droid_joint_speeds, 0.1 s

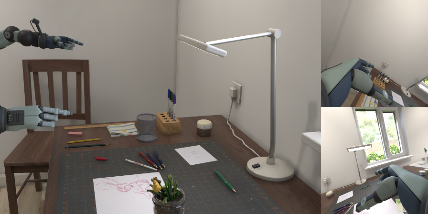R joints 127 137 52 141 15 12 -49, 402 -349 270, 72 61 -33, 70 -66 28, 61, tips 13 -11 103, 13 89 104, 5 37 63, -9 33 55. L joints 141 115 59 141 35 18 0, 449 296 358, 61 -77 -17, -78 -63 5, 61, tips 13 11 103, 13 -89 104, 5 -37 63, -9 -33 56. Torso joints 705. Camera 463 -1209 563, 23 92 -31, 97 -24 1

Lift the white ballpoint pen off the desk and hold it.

[0.02, -0.01, 0.05, -0.02, 0.05, -0.02, 0.05, 0.25, 0.000, 0.000, 0.000, 0.000, 0.000, 0.000, 0.000, 0.000, 0.000, 0.000, 0.000, 0.000, 0.01, 0.03, -0.01, 0.00, 0.01, -0.01, -0.02, 0.24, 0.000, 0.000, 0.000, 0.000, 0.000, 0.000, 0.000, 0.000, 0.000, 0.000, 0.000, 0.000, -0.086]
